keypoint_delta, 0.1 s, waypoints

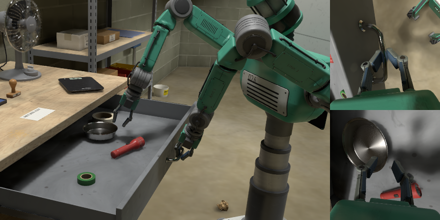R -156 618 1572, -38 93 2, 92 38 -5, 34. L 103 647 1334, -24 90 37, 93 32 -18, 8. Base. Camera 1442, 2 33 94, 100 -7 0

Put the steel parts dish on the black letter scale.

R481540498501501497502500499 L501500500491497502505502498 B500500500
